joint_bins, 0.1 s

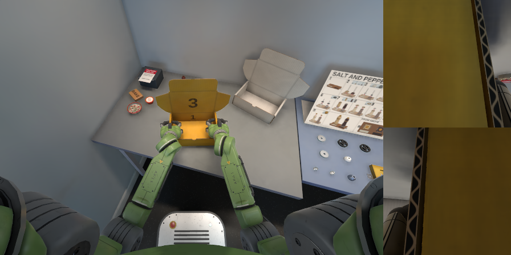R joints -14 -22 28 95 151 56 92, 572 -123 44, 82 2 -58, -2 100 0, 8, tips 17 -15 145, 18 9 142, -18 9 143, -18 -15 144. L joints -22 -28 43 83 -10 -61 -41, 563 99 38, 79 7 -61, -7 100 2, 18, tips 17 17 146, 18 -17 144, -18 -7 144, -18 17 146. Torso joints 699. Base. Head 0 57. Camera 98 -3 733, 55 0 -84, 0 -100 0

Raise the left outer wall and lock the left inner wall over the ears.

128 128 128 128 128 128 128 25 128 127 128 128 128 128 128 130 128 128 127 128 128 128 128 128 128 127 128 47 128 129 128 128 127 128 128 127 128 128 129 128 128 128 128 128 128 128
